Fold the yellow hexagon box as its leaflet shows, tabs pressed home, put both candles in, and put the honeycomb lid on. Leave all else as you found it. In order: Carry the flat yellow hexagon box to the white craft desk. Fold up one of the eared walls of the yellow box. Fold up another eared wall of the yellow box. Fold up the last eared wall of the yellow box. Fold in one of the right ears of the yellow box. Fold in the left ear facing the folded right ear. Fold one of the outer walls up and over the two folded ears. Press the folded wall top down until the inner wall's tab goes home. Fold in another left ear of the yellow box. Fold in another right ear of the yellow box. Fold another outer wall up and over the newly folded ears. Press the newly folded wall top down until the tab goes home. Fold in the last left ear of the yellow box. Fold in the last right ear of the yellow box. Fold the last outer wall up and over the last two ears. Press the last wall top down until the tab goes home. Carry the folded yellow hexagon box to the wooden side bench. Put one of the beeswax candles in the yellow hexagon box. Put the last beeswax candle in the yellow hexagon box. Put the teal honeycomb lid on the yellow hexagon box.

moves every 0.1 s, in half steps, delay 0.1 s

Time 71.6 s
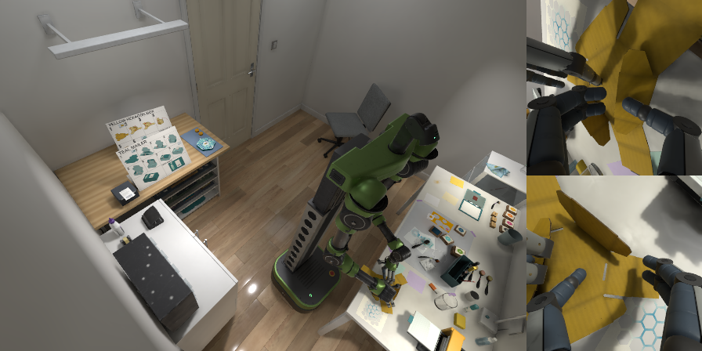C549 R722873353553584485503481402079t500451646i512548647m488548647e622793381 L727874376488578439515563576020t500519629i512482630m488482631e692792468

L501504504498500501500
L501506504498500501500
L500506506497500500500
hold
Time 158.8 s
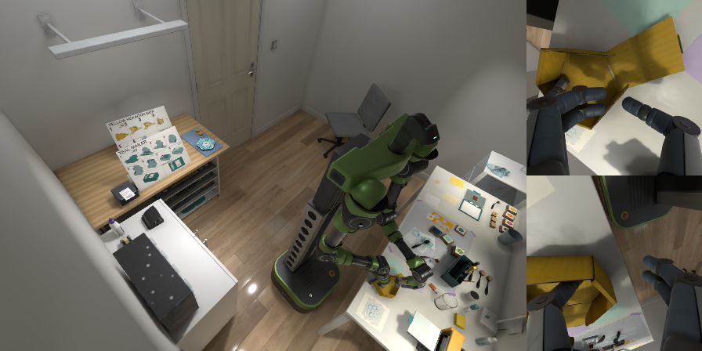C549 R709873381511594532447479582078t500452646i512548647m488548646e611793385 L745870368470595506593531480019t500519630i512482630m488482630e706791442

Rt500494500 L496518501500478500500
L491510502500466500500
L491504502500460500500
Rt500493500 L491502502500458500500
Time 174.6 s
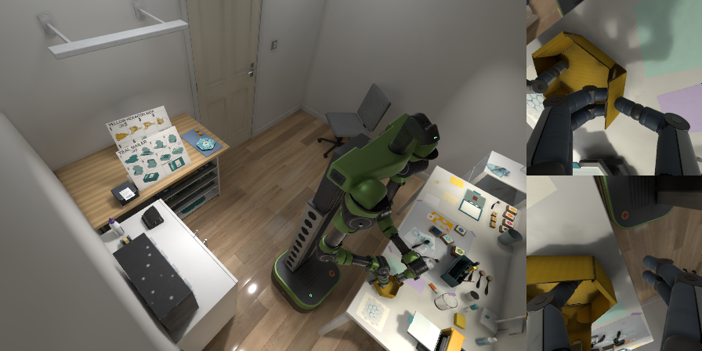C549 R710873380511594532447479582079t500451646i512548647m488548646e611793385 L745865375481598493593520532000t500509628i512493631m488492631e702793450

L487488498494500521500t500500501i500501500m500501500
L498476501492500528500t500502500i500498500m500498500
L518464508491500529500t500503500i500497500m500497500
L544462515491500529500t500504499i500496499m500496499
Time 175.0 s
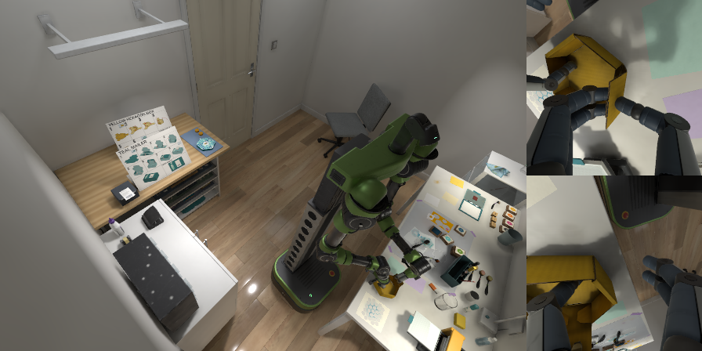C549 R710873380511594532447479582079t500451646i512548647m488548646e611793385 L743863375472596491590529531001t500510629i512492632m488492631e702793450

L564466522489500530500t500508500i500491500m500492500
L582474528489500530500t500514501i500486500m500486500
L586478529489500530500t500511501i500488500
L562486523
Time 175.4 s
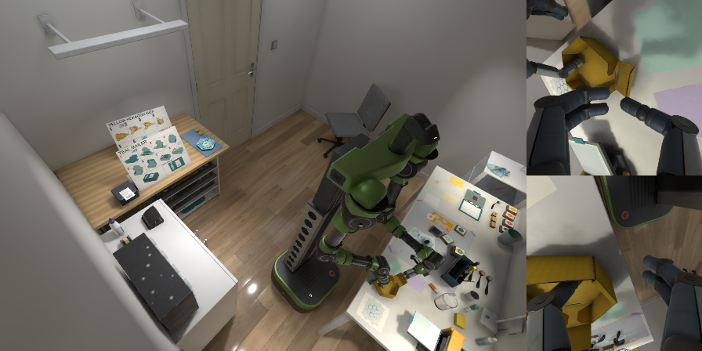C549 R710873380511594532447479582079t500451646i512548647m488548646e611793385 L753857378455588485583548529018t500519629i512484631m488484631e707792447

L530492514496500511500
Rt500500501
hold
hold
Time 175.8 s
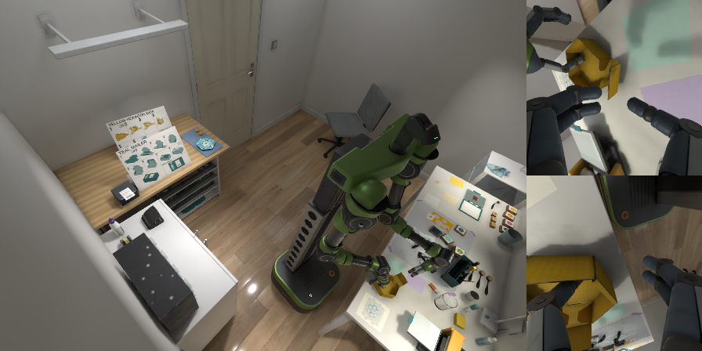C549 R710873380511594532447479582079t500451646i512548647m488548646e611793385 L761855381447583482578556527032t500525629i512476631m488476631e713791444

L500500500t500496506i500508503m500507503
Rt500500499 Lt500493506
Rt500500499 Lt500492506i500508503m500514494
Lt500492505i500502504m500515493
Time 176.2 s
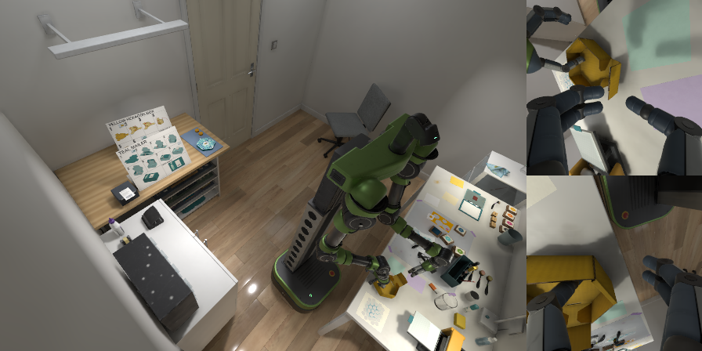C549 R710873381511594532447479582080t500451646i512548647m488548646e611793385 L761855381447583482578556527025t500522634i512481634m488480633e713791444

Rt500500501 Lt500494505i500499504m500514492
Lt500498505i500497504m500512494
Lt500503506i500496504m500511494
Lt500506505i500496504m500510494
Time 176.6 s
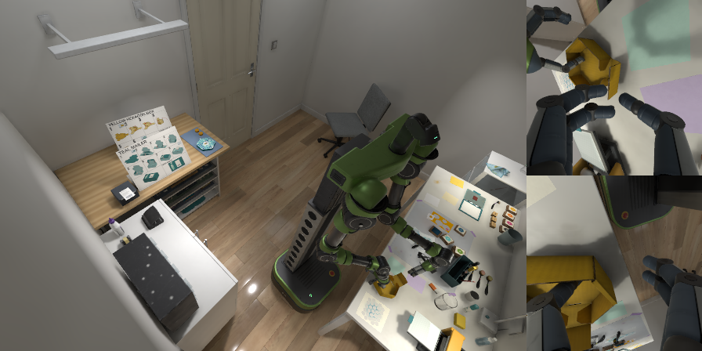C549 R710873381511594532447479582080t500451645i512548647m488548646e611793385 L761855381447583482578556527009t500515640i512482638m488496625e713791444

Li500495504m500510495
Li500495504m500510495
Li500495504m500509495
Rt500500501 Li500495504m500509494
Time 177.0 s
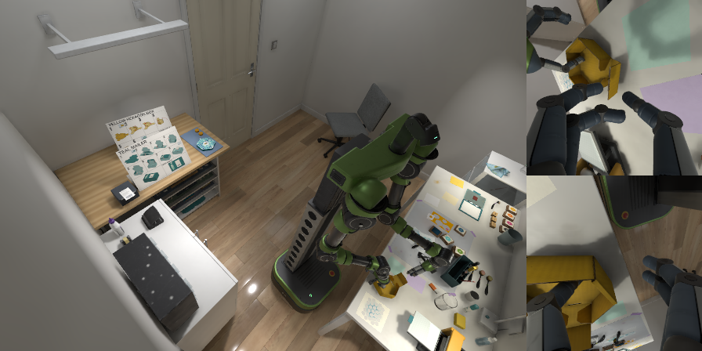C549 R710873381511594532447479582080t500451645i512548647m488548646e611793385 L761855381447583482578556527011t500520645i512476643m488508618e713791444

Li500497502m500509493
L501502502
L510516505498500507500
L519532510496500514500
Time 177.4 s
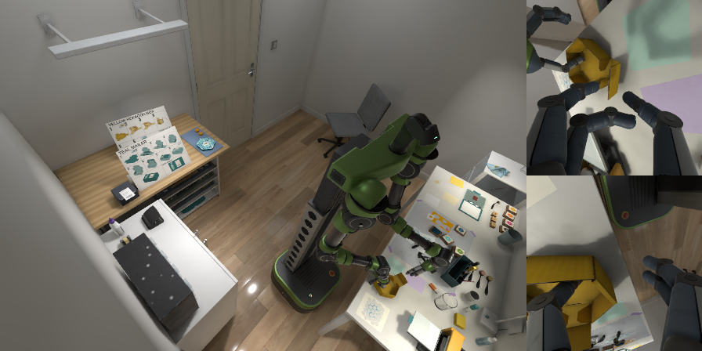C549 R710873381511594532447479582080t500451646i512548647m488548646e611793385 L761855381447583482578556527009t500520645i512471647m488519611e713791444

L519544510493500519500
L514550507491500521500
L497548500491500521500
L482542494493500519500
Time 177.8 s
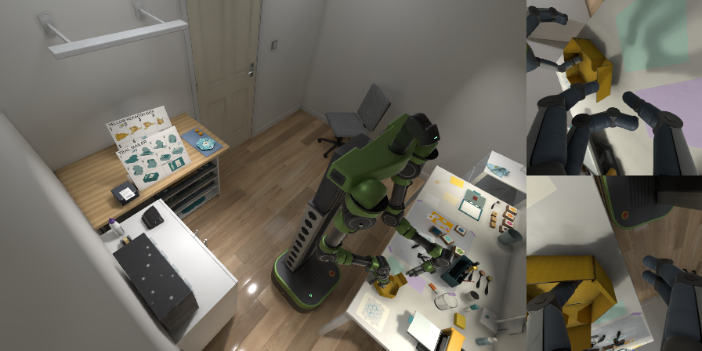C549 R710873380511594532447479582079t500451646i512548647m488548646e611793385 L763862382438576479572565525008t500520645i512471647m488520610e719789441

L461530489495500515500
L450520485496500511500
L440510483498500507500
L440502483
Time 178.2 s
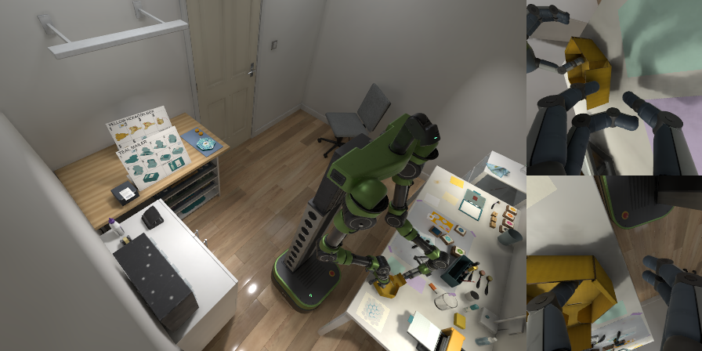C549 R710873380511594532447479582079t500451646i512548647m488548646e611793385 L758868380431568477565573522008t500520645i512471647m488520610e721788439

L443496483i500499500
L446494483i500498500
L449496483504500489500i500497500
L454498487508500475500
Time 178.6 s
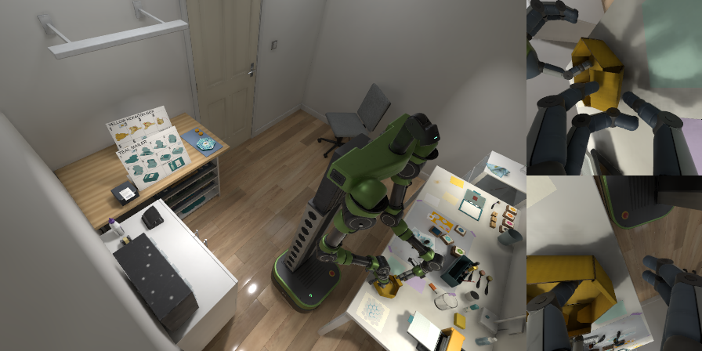C549 R710873381511594532447479582080t500451646i512548647m488548646e611793385 L748868377430567476564574522008t500520645i512471647m488520610e716790441

Rt500499500 L464500489511500464500t500500501i500499500
L474504494513500460500i500501500
L480506496515500459500i500502500
L486508496513500457500i500503500
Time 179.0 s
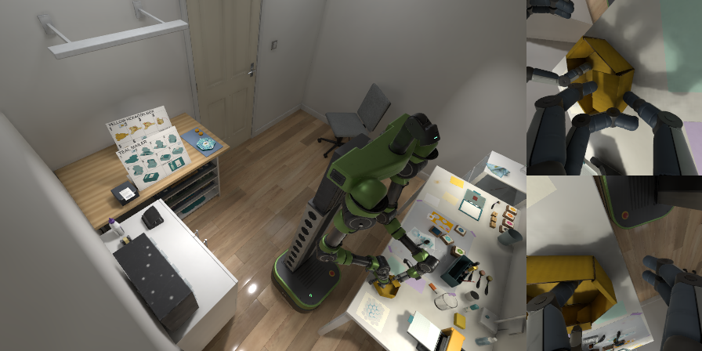C549 R710873381511594532447479582080t500451646i512548647m488548646e611793385 L742869375444580481576559526010t500521646i512468647m488520610e708792446

L488508495513500457500t500498500i500504500
L489508496513500460500i500504500
L493504498509500471500t500498499
L494502500t500499498
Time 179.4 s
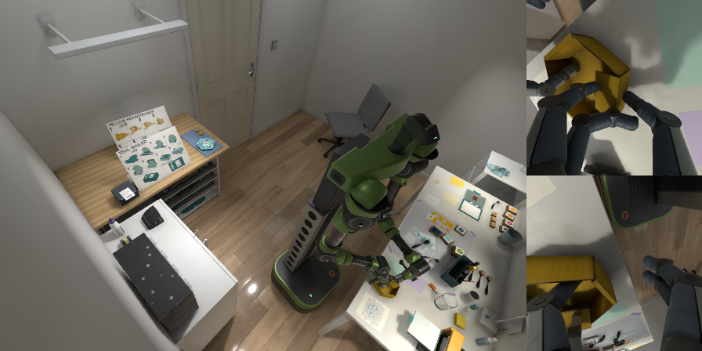C549 R710873381511594532447479582080t500451645i512548647m488548646e611793385 L740870374466594489589535530007t500520646i512472647m488520610e703792448

Li500499500
Rt500500501 Lt500500498i500496500
Rt500500501 Lt500500499i500494500
Rt500500501 Lt500500501i500501500
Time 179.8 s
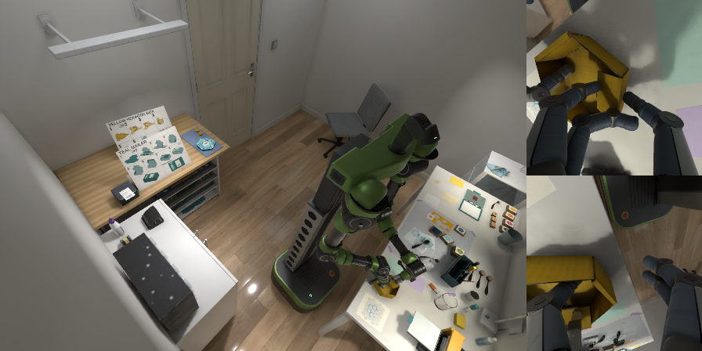C549 R710873381511594532447479582080t500451645i512548647m488548646e611793385 L740871374473596491591529531008t500521644i512472647m488520610e702792449

Rt500499500 Lt500499502i500513499
Rt500500499 Lt500499503i500518495
Rt500500499 Lt500498503i500518495
Rt500500501 Lt500497501i500518493
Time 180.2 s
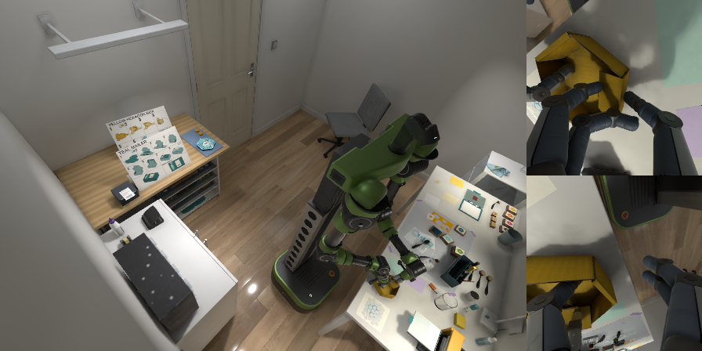C549 R710873381511594532447479582080t500451645i512548647m488548646e611793385 L740871374473596491591529531005t500521646i512479646m488520610e702792449

Rt500500501 Lt500497499i500517492
Lt500496496i500516491
Rt500500501 Lt500497495i500516491
Lt500498495
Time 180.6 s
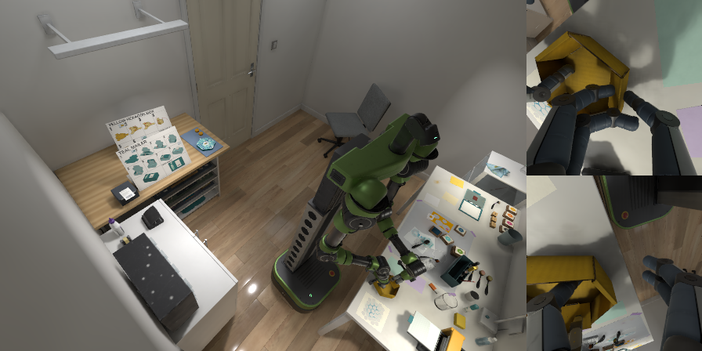C549 R710873381511594532447479582080t500451645i512548647m488548646e611793385 L740871374473596491591529531000t500521647i512494640m488520610e702792449

Lt500496495
hold
hold
L501504502500500494500
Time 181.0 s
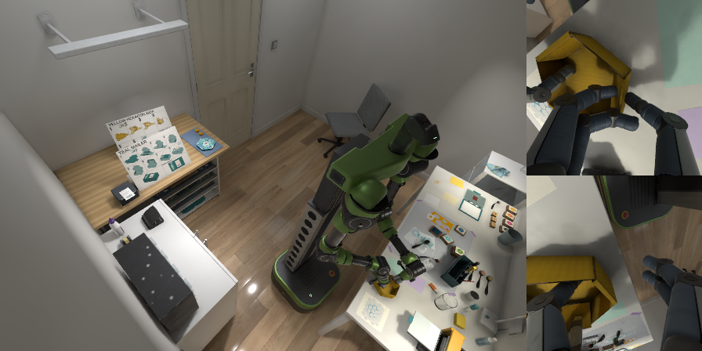C549 R710873381511594532447479582080t500451645i512548647m488548646e611793385 L739871374472596491591529531000t500522642i512496638m488520610e702792449

L500510500504500489500
L500516500504500486500
L498522501504500489500t500497504
L500526503t500491504m500499503
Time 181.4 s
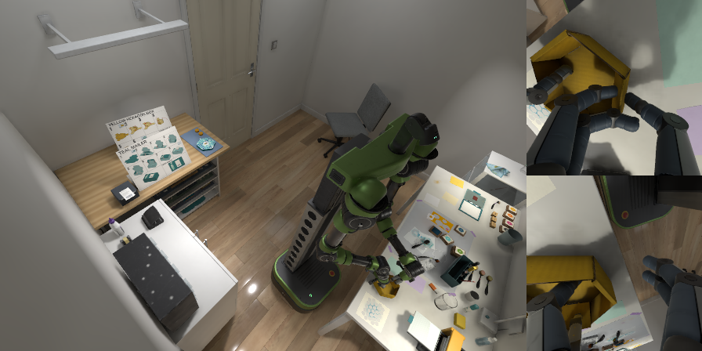C549 R710873381512594532446479582080t500450646i512548647m488548646e611793385 L739872374477597492592524532000t500521642i512497638m488520608e702792449

L501530502503500497500m500499505
L503528503t500491503m500500505
Rt500502500 L500530503t500490501m500503503
Lt500489498m500505502
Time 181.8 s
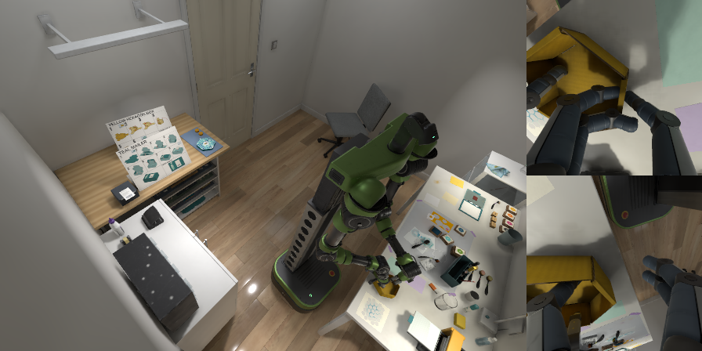C549 R709873381512594532446479582081t500449646i512548647m488548646e611793385 L740873374482598492593519532000t500522648i512501637m488519608e702792449

Rt500503500 L500524503
L500510503
Rt500504501 L500498503
L501496504
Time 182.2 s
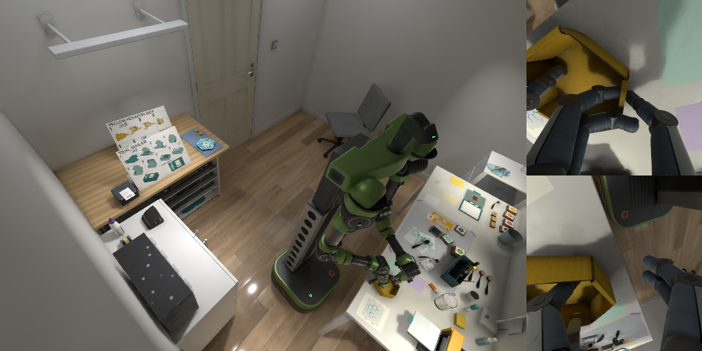C549 R709873381512594532446479582081t500449645i512548647m488548646e612793385 L739873373483598492593518532000t500523649i512501636m488520608e702792449

Rt500503501 Lt500497496m500500501
L500498503t500503496m500497501
Lt500506496m500496502
Rt500499501 Lt500503495m500495503
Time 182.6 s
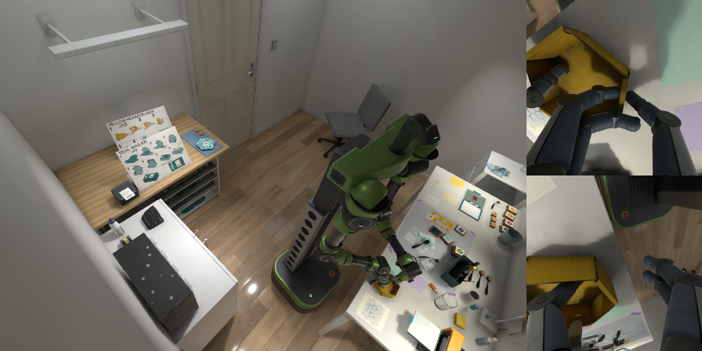C549 R710873381511594532446479582077t500453646i512548647m488548646e611793385 L740872374481598493593520532000t500524647i512501636m488521609e702793449

Lt500515499i500500493m500481520
Rt500499500 L501488502t500502499i500505490m500486518
Rt500498500 L501476502t500489497i500510487m500491514
L500468503t500481495i500512488m500497506
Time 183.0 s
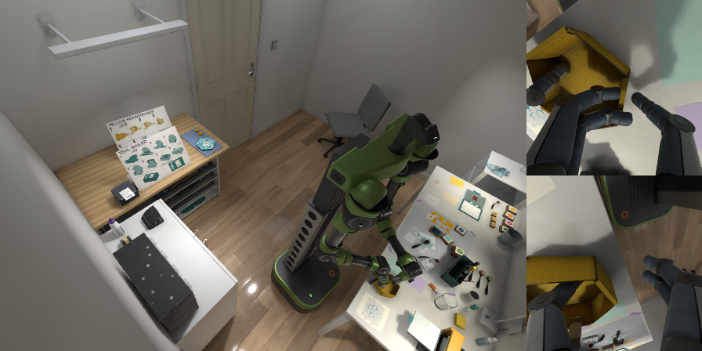C549 R710873381511594532446479582078t500453646i512548647m488548646e611793385 L740871374481598493593520532010t500534644i512500633m488513618e702792449

L503464503500502503500t500487495i500511491m500500502
Rt500498500 L510478505498502507500t500494497i500509493m500502498
Rt500497500 L514500507496502511500t500498498i500501500m500501499
L511518507t500505500i500485508m500486506
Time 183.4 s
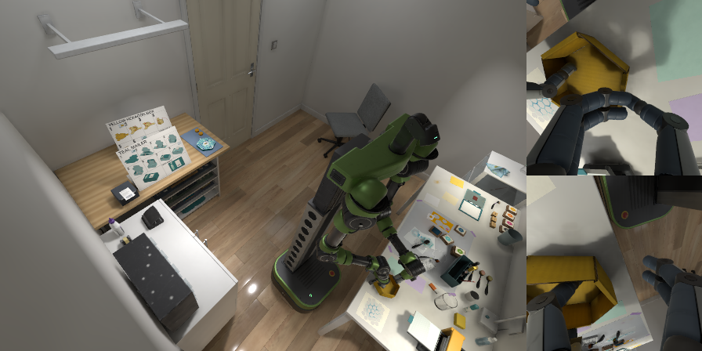C549 R710873381511594532446479582078t500452646i512548647m488548646e611793385 L740866374479598493592522531000t500518640i512511623m488510624e701793450

L505526503t500495491i500481507m500478507
L501536502t500500490i500479505m500475505
Rt500497501 L500542500t500500492i500483502
L498546501i500484504m500485504
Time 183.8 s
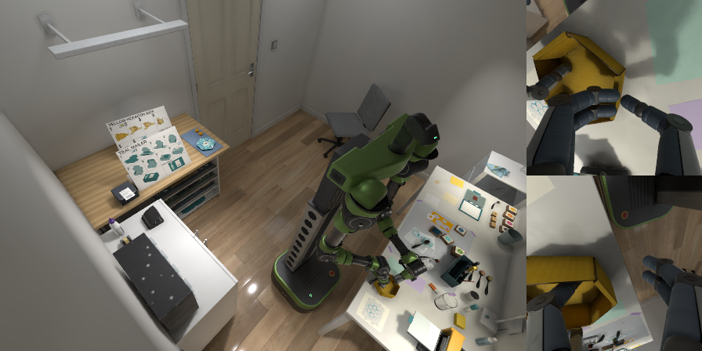C549 R710873381511594532447478582079t500452645i512548647m488548646e611793385 L742870375476597492592526530004t500516633i512496627m488495627e702792449

Rt500497501 L496550501i500483507m500485507
Rt500498500 L493548501i500483510m500487507
Rt500499500 Li500482513m500487510
Li500482515m500486512
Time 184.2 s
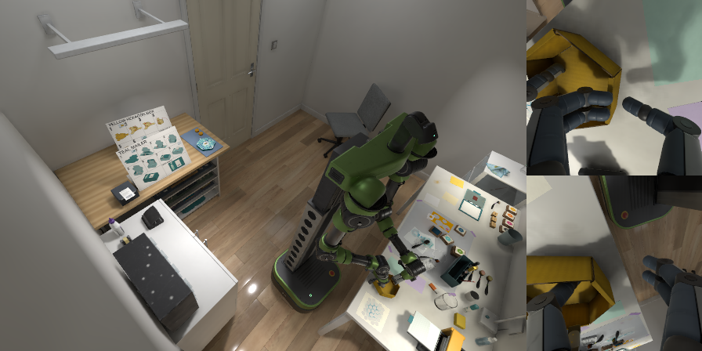C549 R709873382512594532446479582081t500449646i512548647m488548646e611793385 L743872375476597491592526530013t500519630i512489620m488488620e703792448

Rt500500501 Li500481517m500486514
Rt500500501 Li500480518m500485515
Rt500501500 L489536499i500479519m500485516
L489522499i500477519m500484516
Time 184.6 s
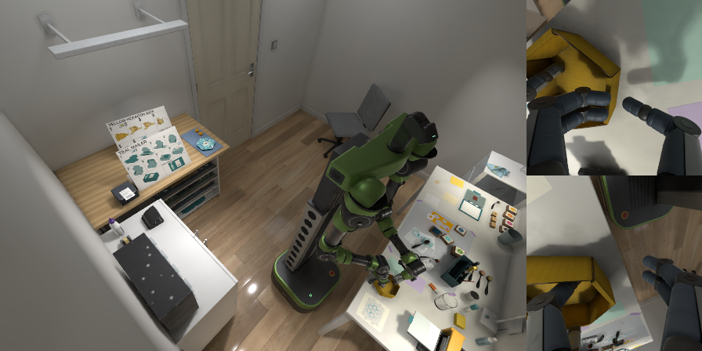C549 R709873381512594532447479582081t500450646i512548647m488548646e611793385 L743872375475596490592526530015t500519630i512488620m488486621e703792448

L486504499i500476519m500483516
L486490502m500484515
L493474501i500498503m500494506
Rt500496500 L500466500i500513494m500508496
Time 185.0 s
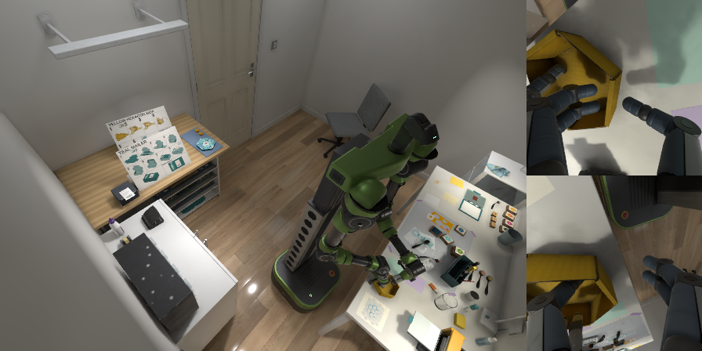C549 R710873381511594532447479582077t500454645i512548647m488548646e611793385 L741872375475596492592526530033t500519630i512467639m488472636e702793449

Rt500495500 Li500515492m500511493
Rt500494500 Li500510494m500509494
L498498501
Rt500495501
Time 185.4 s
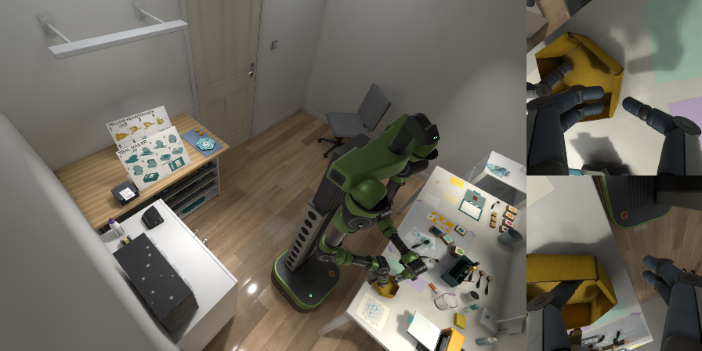C549 R709873381511594532447478582078t500453645i512548647m488548646e611793385 L742868375476597492592526531022t500519630i512480632m488480632e702793450

Rt500495501 L499500498
Rt500494501 L492504497500504500500
L488510495500506500500
Rt500493500 L489522496500506500500
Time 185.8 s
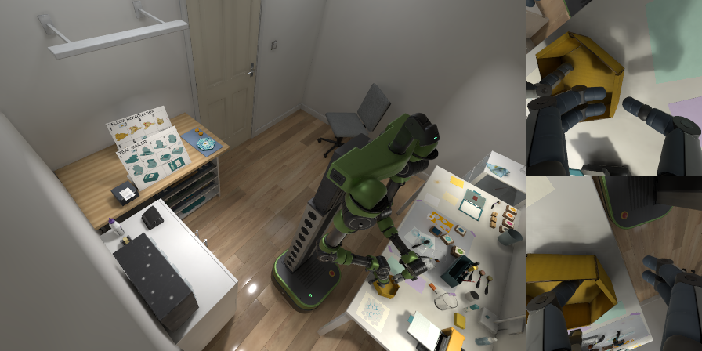C549 R709873381511594532447478582078t500453646i512548647m488548646e611793385 L741868375476597492592526530020t500519630i512482631m488482631e702793450

L493532498
Rt500493500 L500540500
L504540502
Rt500492500 L505530503
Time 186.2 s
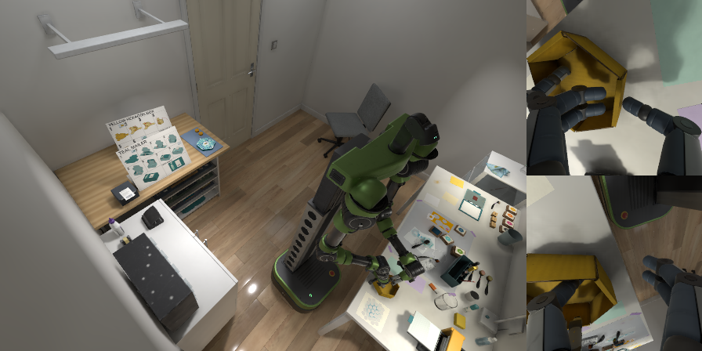C549 R709873381511594532447478582078t500452646i512548647m488548646e611793385 L740873374475597493593526528020t500519630i512482631m488482631e702792449

L505520503
hold
Rt500492499
Rt500491499
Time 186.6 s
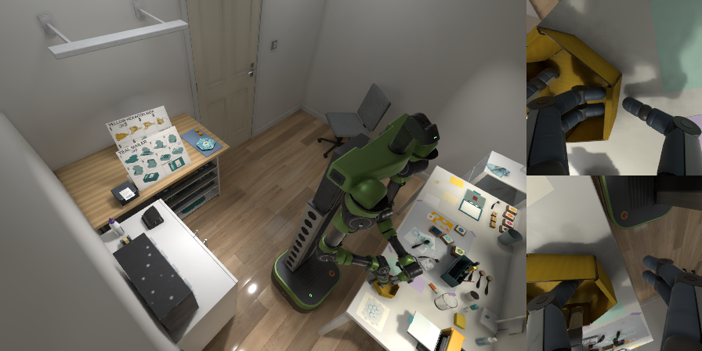C549 R709873381511594532447478582078t500452646i512548647m488548646e611793385 L741877374475597493593526528020t500519630i512482631m488482631e703792447

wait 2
R497502500 Lt500495500i500505500m500505500
R497496500
R497486500t500492500 Lt500495500i500505500m500505500
R498476501 Lt500495500i500505500m500505500
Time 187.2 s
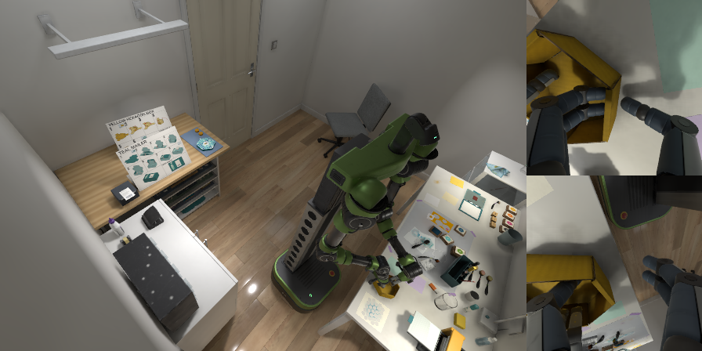C549 R709872381511594533447478582083t500448645i512548647m488548646e611793385 L741877374475597493593526528014t500516630i512485631m488485631e703792447

R498466501t500503500 Lt500495500i500505500m500505500
R498460501t500507500 Lt500495500i500505500m500505500
R498454501 Lt500500499i500505500m500501500
R497452500t500504500 Lt500498498i500502499m500501499
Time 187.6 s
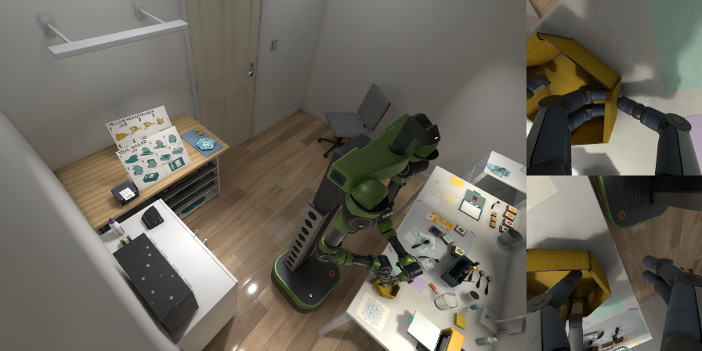C549 R709867381510594533447477582084t500447645i512548647m488548646e610793385 L741877374475597493593526528004t500511630i512490631m488490631e703792448

R495452497500502500500 Lt500495496i500503497m500503497
R489454491497504500500 L500498500t500492495i500503497m500505497
R479458476492506499500 L500488500t500493496
R467464462486510499500 L500474500i500504498
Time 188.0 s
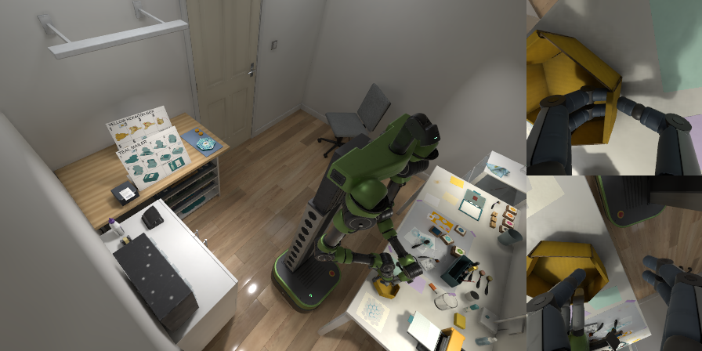C549 R708859380510594533448477582080t500450645i512548647m488548646e608793385 L741877374475597493593526528003t500510629i512491630m488490630e703792448

R454470447482514500500 L502462499500498500500
R448476436479518500500 L503456497
R441482432477520498500 L509452492500494500500
R443486430477522498500 L515450490500492500500
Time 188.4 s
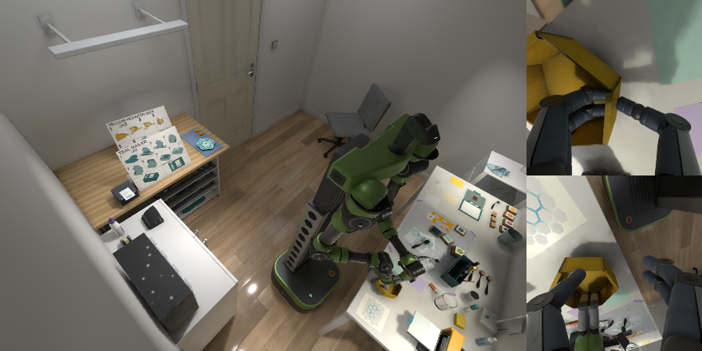C549 R702853371513597523454486588080t500450645i512548647m488548646e601792386 L741872374475597493592526528002t500510628i512491630m488490630e702792448

R447490435477520498500 L523450483500488500500
R452494441479520500500 L527454479500486500500
R456496448482518500500 L533458474500484500500
R461496454483516499500 L536464474500484500500
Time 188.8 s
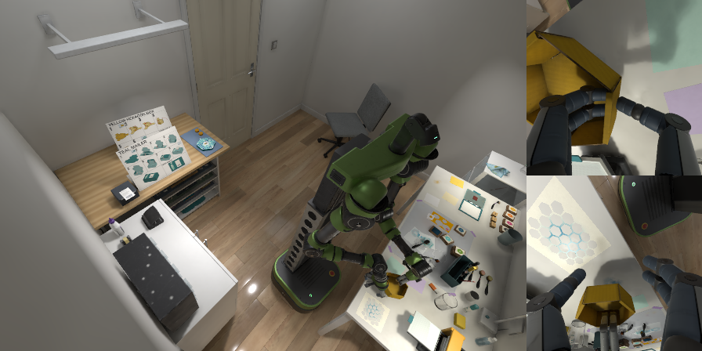C549 R692851359516598508466498594080t500450645i512548647m488548646e593790389 L745863371476597491590526534002t500510628i512491630m488490630e704792446

R467498462486514499500 L536468474500484500500
R473498468487512500500 L534474476500484500500
R482498482 L531476478500486500500
R491498492 L526480481500488500500
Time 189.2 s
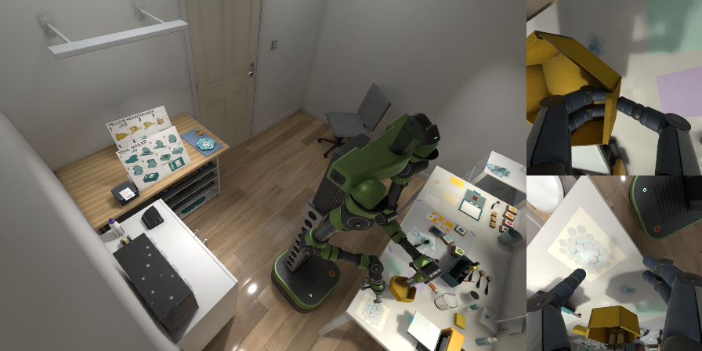C549 R686851351517599498475507597080t500450645i512548647m488548646e589789391 L752857366477597489586526543002t500510628i512491630m488490630e708791440

L516488489
L506494495
hold
hold
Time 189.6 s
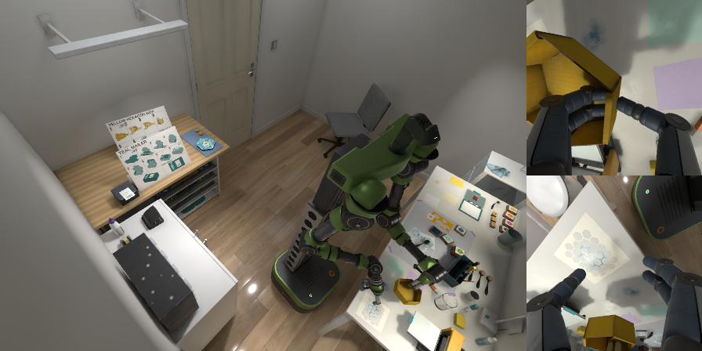C549 R685851350516599496476508597080t500450645i512548647m488548646e589789391 L755855363477597487584526548002t500510628i512491630m488490630e710790437

R498498501499500498500
R498492501e500492500 L500490503e500492500
R498476501e500476500 L500474503e500476500
R498458501e503460500 L498456501e500460500
R498442501e503452500 L498442501e500450500
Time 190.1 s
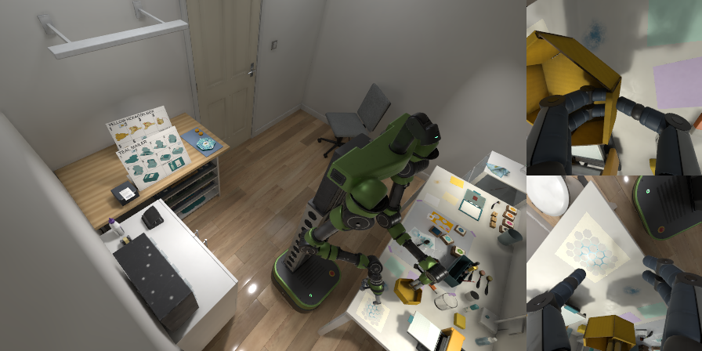C549 R685849350517598495476509597080t500450645i512548647m488548646e588787391 L755853363478597487584526548002t500510628i512491630m488490630e710789437

R500438503e503450500 L498440501e500448500
R500442503e503450500 L498442501e502448499
R498446501e503450500 L498446501e502448499
R498450501e503450500 L498448501t500495498i500505497e502448499
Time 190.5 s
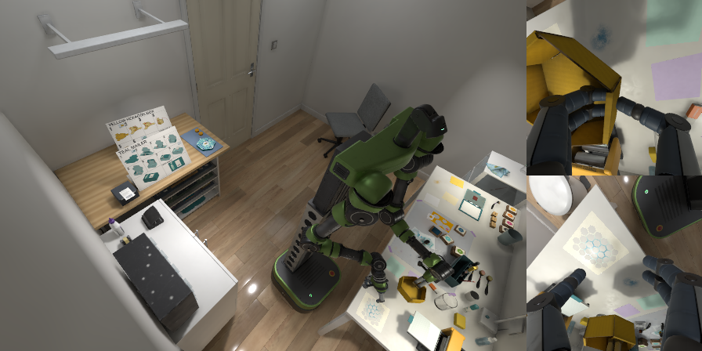C549 R685839350517598495476509597080t500450645i512548647m488548646e588778391 L755843363478597487584526548002t500510628i512491630m488490630e710780437

R498454501e503450500 L500452503e502448499
R498464501e503450500 L500464503e502450499
R498478501 L500480503
L498492501
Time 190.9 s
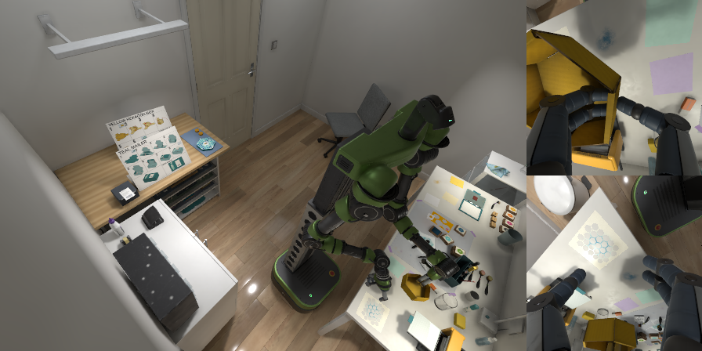C549 R685831350517598495476509597080t500450645i512548647m488548646e588769391 L755835363478597487584526548002t500510629i512491630m488490630e710771437

hold
hold
B499500499
B496499497
